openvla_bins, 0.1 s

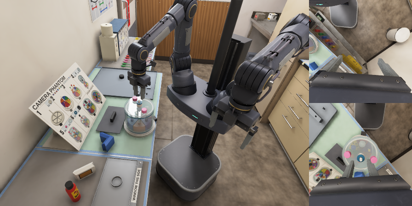R -76 -42 890, -4 77 63, 73 45 -51, 39. L 245 104 600, -4 77 63, 64 50 -58, 110. Base. Camera 758, 4 -77 -63

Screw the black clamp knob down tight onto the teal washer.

125 122 133 128 124 125 127 128 128 128 128 128 128 255 128 128 128
